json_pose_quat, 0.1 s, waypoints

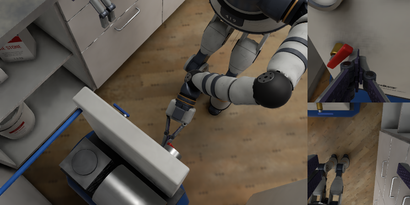R 448 -266 992, 0 0 -100, 0 -100 0, 120. L 548 84 692, 86 17 -48, 20 -98 1, 0. Camera 748 213 1616, -29 -25 -92, -63 77 -1
{"right": {"position": [0.448, -0.266, 0.992], "rotation": [0.000, 1.000, 0.000, 0.000], "gripper": 0.120}, "left": {"position": [0.548, 0.084, 0.692], "rotation": [0.048, -0.856, -0.088, -0.506], "gripper": 0.000}}

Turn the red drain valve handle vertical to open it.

{"right": {"rotation": [0.000, 1.000, 0.000, 0.001]}, "left": {"position": [0.549, 0.093, 0.708], "rotation": [0.050, -0.855, -0.088, -0.508]}}
